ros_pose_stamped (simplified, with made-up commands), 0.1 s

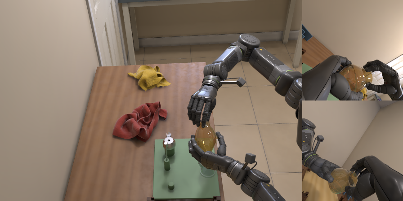R 458 -131 282, 35 63 -69, 41 56 72, 35, tips 15 22 124, 21 73 125, 3 71 125, -12 65 122, -28 67 109. L 459 -97 250, -3 -100 7, -100 3 0, 70, tips 16 -5 124, 21 -90 125, 4 -91 125, -12 -86 122, -28 -88 109. Camera 711 711 1164, -7 -75 -66, -98 16 -8
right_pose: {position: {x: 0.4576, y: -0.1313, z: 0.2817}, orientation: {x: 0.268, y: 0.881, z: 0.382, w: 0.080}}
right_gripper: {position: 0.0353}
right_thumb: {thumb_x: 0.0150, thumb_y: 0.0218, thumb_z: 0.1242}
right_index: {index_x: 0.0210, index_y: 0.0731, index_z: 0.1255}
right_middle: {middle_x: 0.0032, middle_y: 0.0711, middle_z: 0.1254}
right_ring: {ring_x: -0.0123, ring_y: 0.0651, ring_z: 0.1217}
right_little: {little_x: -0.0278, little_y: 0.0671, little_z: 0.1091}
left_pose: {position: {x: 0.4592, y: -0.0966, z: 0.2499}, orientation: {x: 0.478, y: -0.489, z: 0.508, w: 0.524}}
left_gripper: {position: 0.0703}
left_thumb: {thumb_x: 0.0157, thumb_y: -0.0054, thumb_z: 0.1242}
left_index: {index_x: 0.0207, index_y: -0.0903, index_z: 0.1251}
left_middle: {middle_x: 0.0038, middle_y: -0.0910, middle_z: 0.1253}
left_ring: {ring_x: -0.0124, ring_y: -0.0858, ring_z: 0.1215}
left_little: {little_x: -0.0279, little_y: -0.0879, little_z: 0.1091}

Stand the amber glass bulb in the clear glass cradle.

right_pose: {position: {x: 0.4573, y: -0.1373, z: 0.2865}, orientation: {x: 0.268, y: 0.880, z: 0.384, w: 0.080}}
right_gripper: {position: 0.0208}
right_thumb: {thumb_x: 0.0183, thumb_y: 0.0515, thumb_z: 0.1149}
right_index: {index_x: 0.0203, index_y: 0.0526, index_z: 0.1197}
right_middle: {middle_x: 0.0039, middle_y: 0.0597, middle_z: 0.1216}
right_ring: {ring_x: -0.0123, ring_y: 0.0650, ring_z: 0.1217}
right_little: {little_x: -0.0277, little_y: 0.0669, little_z: 0.1091}
left_pose: {position: {x: 0.4597, y: -0.0904, z: 0.2452}, orientation: {x: 0.479, y: -0.488, z: 0.508, w: 0.524}}
left_gripper: {position: 0.0727}
left_thumb: {thumb_x: 0.0157, thumb_y: -0.0044, thumb_z: 0.1242}
left_index: {index_x: 0.0206, index_y: -0.0923, index_z: 0.1251}
left_middle: {middle_x: 0.0038, middle_y: -0.0936, middle_z: 0.1253}
left_ring: {ring_x: -0.0124, ring_y: -0.0884, ring_z: 0.1215}
left_little: {little_x: -0.0279, little_y: -0.0888, little_z: 0.1091}
